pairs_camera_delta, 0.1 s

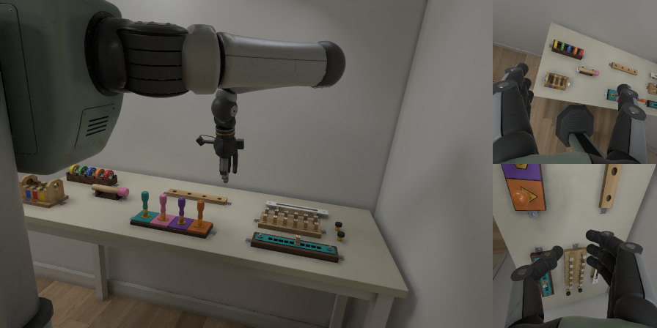R -66 31 955, -1 83 55, 10 -55 83, 34, tips 0 -27 145, 23 25 146, 0 25 147, -23 25 147. L -734 -262 875, 17 56 81, 98 -14 -11, 126, tips 0 76 145, 23 -74 147, 0 -74 147, -23 -74 147. Base. Camera 520, 9 -95 -30

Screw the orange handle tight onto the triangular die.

R: position x=+50 y=-18 z=+4 rotation rx=+3.0 ry=+0.6 rz=-1.1 grip=-1 thumb thumb_x=+0 thumb_y=+0 thumb_z=+0 index index_x=+0 index_y=+0 index_z=-1 middle middle_x=+0 middle_y=+0 middle_z=+0 ring ring_x=+0 ring_y=+0 ring_z=-1 | L: position x=+0 y=+0 z=-1 rotation rx=+0.1 ry=+0.0 rz=+0.1
